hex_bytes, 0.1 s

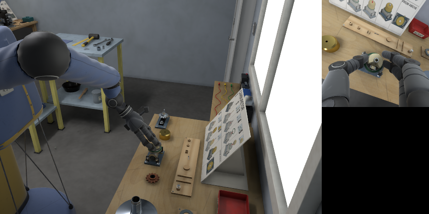R -9 718 939, 66 74 -11, 7 -21 -98, 36, tips 0 -30 176, 15 26 177, -15 31 178. Base. Camera 810, 1 50 87, 100 -2 0

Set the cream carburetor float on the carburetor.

800800800800800800DC9800800800800800800800800800800800800
